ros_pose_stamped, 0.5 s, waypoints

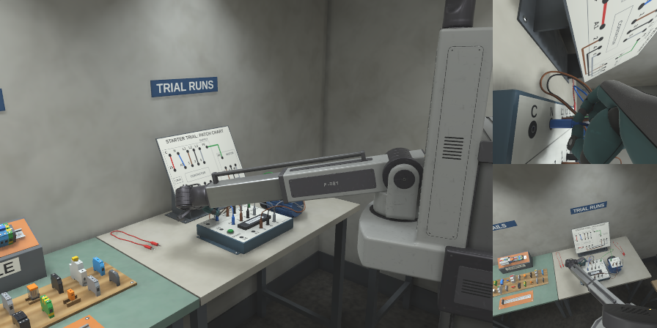R 706 -80 74, -51 -51 -69, 51 -83 23, 0, tips 15 42 101, 20 50 101, 7 33 70, -8 28 64, -17 31 56. Base. Camera -13 1204 667, 41 -87 -26, -91 -42 -1
pose: {position: {x: 0.7064, y: -0.0801, z: 0.0740}, orientation: {x: 0.895, y: 0.208, z: -0.336, w: 0.208}}
gripper: {position: 0.0000}
thumb: {thumb_x: 0.0146, thumb_y: 0.0417, thumb_z: 0.1012}
index: {index_x: 0.0204, index_y: 0.0498, index_z: 0.1005}
middle: {middle_x: 0.0070, middle_y: 0.0328, middle_z: 0.0702}
ring: {ring_x: -0.0076, ring_y: 0.0284, ring_z: 0.0639}
little: {little_x: -0.0167, little_y: 0.0310, little_z: 0.0563}
base: {forward: 0.0000, left: 0.0000, turn_left: 0.000}

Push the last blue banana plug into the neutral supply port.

pose: {position: {x: 0.7075, y: -0.0797, z: 0.0783}, orientation: {x: 0.892, y: 0.211, z: -0.341, w: 0.208}}
gripper: {position: 0.0029}
thumb: {thumb_x: 0.0161, thumb_y: 0.0295, thumb_z: 0.1039}
index: {index_x: 0.0187, index_y: 0.0669, index_z: 0.1050}
middle: {middle_x: 0.0060, middle_y: 0.0357, middle_z: 0.0837}
ring: {ring_x: -0.0090, ring_y: 0.0310, ring_z: 0.0765}
little: {little_x: -0.0168, little_y: 0.0320, little_z: 0.0664}
base: {forward: 0.0001, left: 0.0001, turn_left: 0.000}
